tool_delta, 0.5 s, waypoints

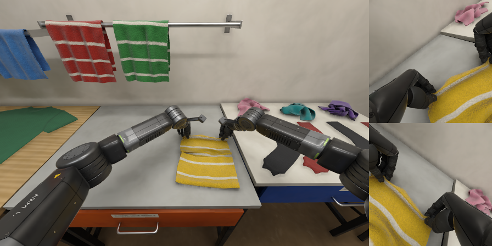R 196 478 512, -13 99 1, -12 -3 99, 0, tips 16 39 124, 22 51 126, 5 49 125, -13 47 122, -27 49 109. L 16 478 527, 13 99 2, -12 3 -99, 0, tips 17 -38 125, 22 -53 126, 3 -48 126, -13 -47 122, -27 -49 109. Base. Head 0 30. Camera 680, 0 60 80, 100 0 0

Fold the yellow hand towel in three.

R513479443491499499500t505539478i497475487m500489494l500500500 L507522442509499501500t504456475i497524488m502512493l500500500 B500500500
